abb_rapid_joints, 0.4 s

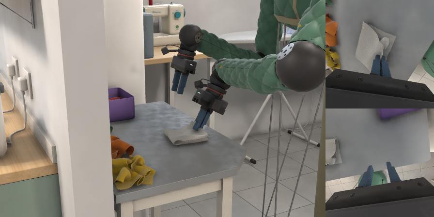R joints -9 21 -16 131 13 -99 17, 505 -203 102, 27 5 -96, 17 -99 0, 39. L joints 50 34 -103 120 14 -88 18, 512 45 33, 49 9 -87, -86 -15 -49, 3. Torso joints 891. Base. Camera 1019 1442 560, -25 -92 -30, -96 27 -2
T_ROB_R: MoveAbsJ [-9.4,20.6,-16.2,130.7,13.3,-98.6,16.6], vmax, fine, tool0;
T_ROB_R: g_MoveTo 38.6;
T_ROB_L: MoveAbsJ [49.9,33.8,-102.9,120.4,13.7,-88.5,18.1], vmax, fine, tool0;
T_ROB_L: g_MoveTo 3.4;
Set_torso [891.4];
Set_base [0.0,0.0,0.0];

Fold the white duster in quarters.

T_ROB_L: MoveAbsJ [49.6,33.8,-103.2,120.3,12.5,-88.5,18.5], vmax, fine, tool0;
T_ROB_L: g_MoveTo 18.4;
Set_base [0.0,-0.1,0.0];
